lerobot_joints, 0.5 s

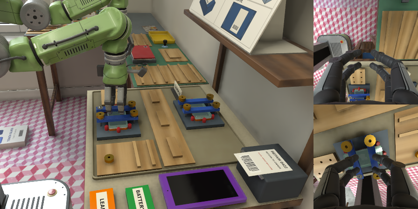R joints -12 -30 90 46 131 134 -114, 456 -115 73, 0 0 -100, -22 -97 0, 31, tips 18 -24 146, 18 23 147, -18 24 147, -18 -24 147. L joints 3 -15 83 47 117 151 -67, 500 217 121, 0 0 -100, 100 -4 0, 21, tips 19 19 147, 18 -18 146, -18 -18 146, -18 18 146. Torso joints 691. Base. Camera 409 -824 512, 21 83 -52, 98 -21 5
{"right_j1.pos": -12.3, "right_j2.pos": -30.1, "right_j3.pos": 89.9, "right_j4.pos": 46.1, "right_j5.pos": 130.5, "right_j6.pos": 133.8, "right_j7.pos": -114.4, "right_grip.pos": 25, "right_thumb_x.pos": 18.4, "right_thumb_y.pos": -23.7, "right_thumb_z.pos": 146.3, "right_index_x.pos": 18.4, "right_index_y.pos": 23.5, "right_index_z.pos": 146.5, "right_middle_x.pos": -18.4, "right_middle_y.pos": 23.5, "right_middle_z.pos": 146.9, "right_ring_x.pos": -18.4, "right_ring_y.pos": -23.7, "right_ring_z.pos": 146.7, "left_j1.pos": 2.7, "left_j2.pos": -15.4, "left_j3.pos": 82.7, "left_j4.pos": 46.9, "left_j5.pos": 117.5, "left_j6.pos": 150.9, "left_j7.pos": -67.4, "left_grip.pos": 16, "left_thumb_x.pos": 18.9, "left_thumb_y.pos": 18.8, "left_thumb_z.pos": 146.6, "left_index_x.pos": 18.4, "left_index_y.pos": -17.9, "left_index_z.pos": 146.3, "left_middle_x.pos": -18.4, "left_middle_y.pos": -18.3, "left_middle_z.pos": 146.3, "left_ring_x.pos": -18.4, "left_ring_y.pos": 18.1, "left_ring_z.pos": 146.1, "t1.pos": 690.6, "forward.pos": 0.0, "left.pos": 0.0, "turn_left.pos": 0.0}

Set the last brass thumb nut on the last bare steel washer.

{"right_j1.pos": 5.9, "right_j2.pos": -39.2, "right_j3.pos": 88.9, "right_j4.pos": 58.2, "right_j5.pos": 127.3, "right_j6.pos": 138.3, "right_j7.pos": -91.3, "right_grip.pos": 25, "right_thumb_x.pos": 18.4, "right_thumb_y.pos": -23.3, "right_thumb_z.pos": 146.3, "right_index_x.pos": 18.4, "right_index_y.pos": 23.3, "right_index_z.pos": 146.5, "right_middle_x.pos": -18.4, "right_middle_y.pos": 23.3, "right_middle_z.pos": 146.9, "right_ring_x.pos": -18.4, "right_ring_y.pos": -23.4, "right_ring_z.pos": 146.7, "left_j1.pos": 2.6, "left_j2.pos": -15.3, "left_j3.pos": 82.6, "left_j4.pos": 46.8, "left_j5.pos": 117.5, "left_j6.pos": 150.9, "left_j7.pos": -67.4, "left_grip.pos": 16, "left_thumb_x.pos": 18.9, "left_thumb_y.pos": 18.9, "left_thumb_z.pos": 146.6, "left_index_x.pos": 18.4, "left_index_y.pos": -18.2, "left_index_z.pos": 146.4, "left_middle_x.pos": -18.4, "left_middle_y.pos": -17.9, "left_middle_z.pos": 146.4, "left_ring_x.pos": -18.4, "left_ring_y.pos": 18.4, "left_ring_z.pos": 146.1, "t1.pos": 690.5, "forward.pos": 0.2, "left.pos": 0.0, "turn_left.pos": 0.0}
